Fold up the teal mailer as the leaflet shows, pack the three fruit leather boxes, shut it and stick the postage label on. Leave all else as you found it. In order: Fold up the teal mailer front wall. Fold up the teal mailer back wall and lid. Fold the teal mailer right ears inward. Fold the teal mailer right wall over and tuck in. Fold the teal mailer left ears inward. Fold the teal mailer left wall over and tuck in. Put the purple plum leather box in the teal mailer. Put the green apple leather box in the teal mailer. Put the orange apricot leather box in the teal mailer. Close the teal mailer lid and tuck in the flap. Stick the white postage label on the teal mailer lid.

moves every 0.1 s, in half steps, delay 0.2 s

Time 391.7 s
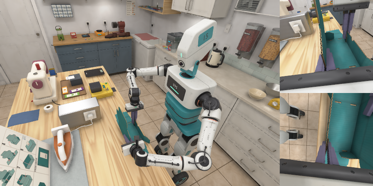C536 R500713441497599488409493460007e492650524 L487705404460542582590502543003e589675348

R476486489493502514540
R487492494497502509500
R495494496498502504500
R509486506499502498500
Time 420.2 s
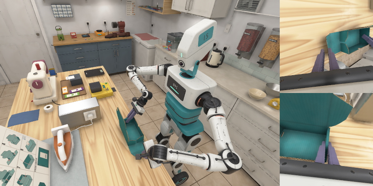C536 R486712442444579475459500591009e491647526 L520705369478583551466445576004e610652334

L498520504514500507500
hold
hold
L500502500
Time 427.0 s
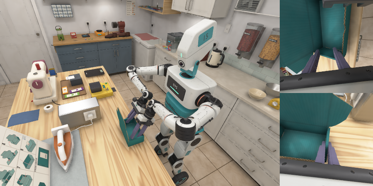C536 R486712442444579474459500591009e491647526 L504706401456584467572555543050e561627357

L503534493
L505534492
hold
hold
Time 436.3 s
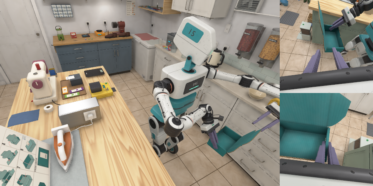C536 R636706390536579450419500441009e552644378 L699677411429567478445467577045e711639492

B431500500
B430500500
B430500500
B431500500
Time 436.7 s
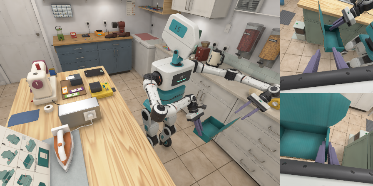C536 R619706415536579450419500441009e535644403 L682677435429567477445467577045e694639516

B434500500
B437500501
B441500501
B446500500
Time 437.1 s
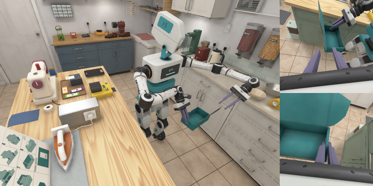C536 R601706440536579450419500441009e518644428 L664676460429567477445467577045e677639541

B452500500
B458500500
B464500500
B472500500
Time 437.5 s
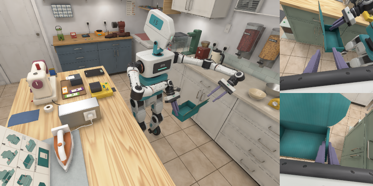C536 R587705460536579450419500441009e504644447 L651676480429567477445467577045e663639561

B479500500
B487500500
B495500499
B500500495
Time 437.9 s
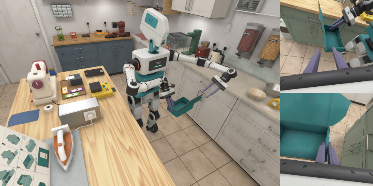C536 R580705471536579450419500441009e497644458 L643676491429567477444467577045e655639572

B501500487
B500500477
L497498499 B499500467
B499500458
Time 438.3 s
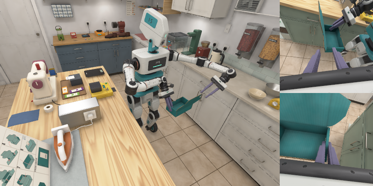C536 R578706470535579450418500443009e494644460 L641677490429567479446467577045e654639571

R499500498 L499500498 B500500450
L499500498 B500500443
R497500499 B500500437
L497500499 B500500432
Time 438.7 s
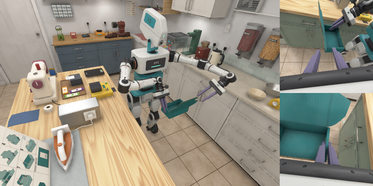C536 R563706465529579446412500453009e479644465 L629676476427567488456467584045e652639555

B500500427
B500500423
B500500421
B500500420
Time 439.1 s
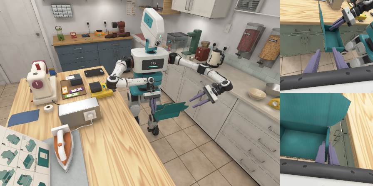C536 R539706460517579441404500472009e456644477 L605677458426567503474467591045e644639529

R500500500500502500500 B500500421
B500500422
B500500425
B500500429
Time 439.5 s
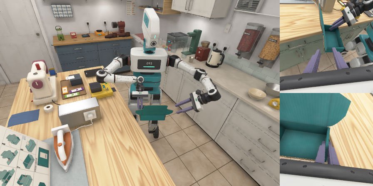C536 R509706461502579439400500497009e433644497 L573677442429567521497467594045e628639503

B500500434
B500500439
B500500446
B500500454
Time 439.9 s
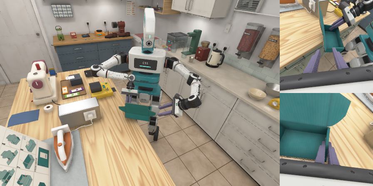C536 R483706468488579440402500519009e417644520 L541677436435567536518467593045e608639483

R502498499 L502500499 B500500462
B500500471
L502500499 B500500481
R503500501 L503500501 B500500491
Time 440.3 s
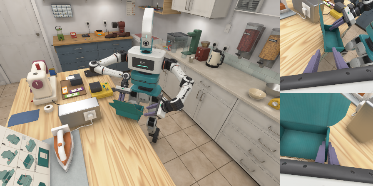C536 R467706475480579442406500533009e410644537 L520677435441567545531467589045e593639472

R503500501500498500500 L504500500
R502500499
hold
hold
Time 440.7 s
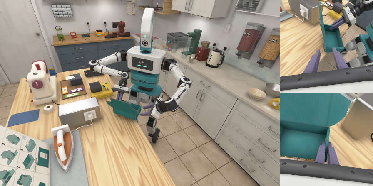C536 R464706478478579443407500536009e408644541 L515677436443567547534467588045e590639469

hold
R498500497 L499502498
R488502481500502500500 L494506490
R476506466 L485514481
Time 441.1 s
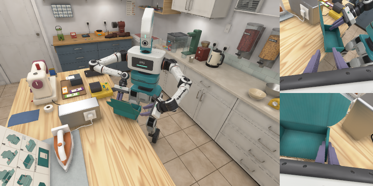C536 R464706477478579443407500536009e408644541 L516677435442567547534467588045e590639470

R475514464499502498500 L482520476500502500500
R482520471497502499500 L480520477
R490524485 L484518489500502500500
R498524497500500500531 L490516499
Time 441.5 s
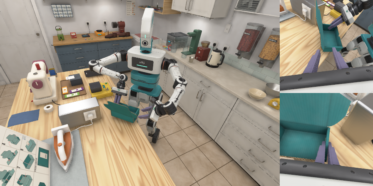C536 R459708471477579443407500537009e408645542 L513680431443566548535467588045e581639469

R501514502 L496510500
hold
hold
hold
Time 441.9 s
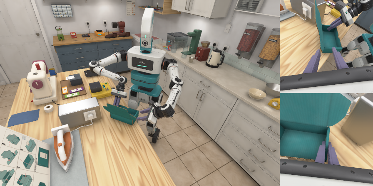C536 R459712470477579443407500538012e408647542 L511682431443566548536467587045e574640469

hold
R500498500
R502482506503500498500
R506462513508500497500e496472500
R509440521512500497500e496454498
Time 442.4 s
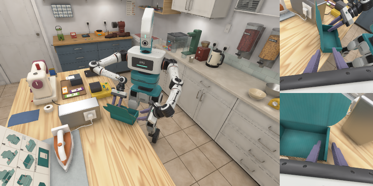C536 R459712470477579443407500537040e408647542 L511682431443567548536467588045e574640469

R506426527515494497515
R490418540522468505500
R474412548528442513500
R464412554529428519500
